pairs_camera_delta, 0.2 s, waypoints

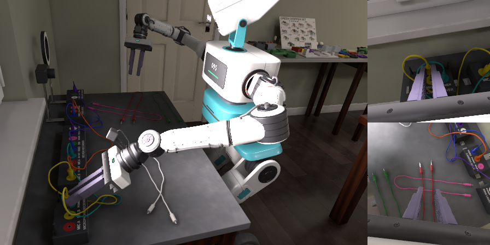R -244 -246 1353, -17 98 7, -98 -17 12, 30. L -297 199 723, -83 55 1, -30 -48 82, 13. Base. Camera 1370, 9 -88 -47

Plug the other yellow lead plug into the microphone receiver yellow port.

R: position x=+0 y=+0 z=+0 | L: position x=-1 y=+2 z=+1 rotation rx=+0.1 ry=-0.1 rz=-0.1 grip=-13 | base forward=+0 left=+0 turn_left=+0.0
